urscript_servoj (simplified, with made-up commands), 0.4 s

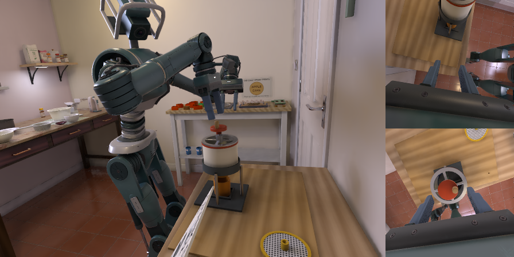R joints 72 64 -55 127 -96 106 73, 388 -272 309, 18 -5 -98, -27 -96 0, 72. L joints 57 15 -47 102 75 -100 152, 422 -24 275, -7 -47 -88, -99 16 0, 40. Torso joints 474. Base. Camera 450 -964 454, -19 94 -27, 98 17 -9
right: servoj([1.2523, 1.1211, -0.9658, 2.2174, -1.6826, 1.8508, 1.2792])
right: rq_move(88)
left: servoj([0.9992, 0.2601, -0.8203, 1.7726, 1.3135, -1.7455, 2.6477])
left: rq_move(162)
set_torso([0.474])
set_base([0.000, 0.000, 0.0000])

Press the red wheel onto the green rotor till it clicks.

right: servoj([1.2475, 1.4736, -0.9247, 2.3199, -1.6184, 1.7063, 1.0835])
set_base([0.000, 0.000, -0.0002])
